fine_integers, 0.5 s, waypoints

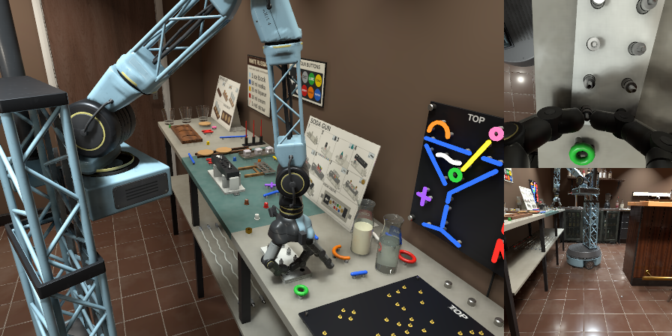R 379 -344 924, 0 0 -100, 96 -29 0, 5, tips 0 -16 157, 30 113 166, 0 12 159, -30 113 166. Base. Camera -242 -886 1554, 62 69 -37, 74 -67 0
37950,-34414,92433,25241,18655,34,528,0,-1637,15713,3034,11331,16573,0,1221,15904,-3034,11318,16645,0,0,0

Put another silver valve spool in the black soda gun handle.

37970,-34439,94193,25240,18655,34,0,0,-1215,15541,3034,9812,17524,0,713,15755,-3034,10618,17145,5,-1,0
